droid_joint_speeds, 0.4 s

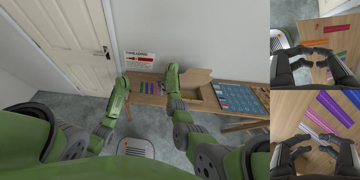R joints -1 31 18 50 137 123 99, 625 -191 38, 0 0 -100, 78 63 0, 17, tips 18 -17 130, 18 17 131, -18 17 131, -18 -17 130. L joints -11 -20 50 86 133 126 -43, 490 130 76, 27 0 -96, 95 -16 26, 0, tips 0 0 147, 18 -11 108, -18 -11 109, -18 11 109. Torso joints 716. Base. Camera 100 8 750, 55 7 -83, 13 -99 0

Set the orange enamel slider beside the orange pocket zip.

[0.00, 0.00, 0.00, 0.00, 0.00, 0.00, 0.00, 0.86, 0.000, 0.000, 0.000, 0.000, 0.000, 0.000, 0.000, 0.000, 0.000, 0.000, 0.000, 0.000, 0.00, 0.00, 0.00, 0.00, 0.00, 0.00, 0.00, 1.00, 0.000, 0.000, 0.000, 0.000, 0.000, 0.000, 0.000, 0.000, 0.000, 0.000, 0.000, 0.000, 0.000, 0.154, 0.055, 0.004]
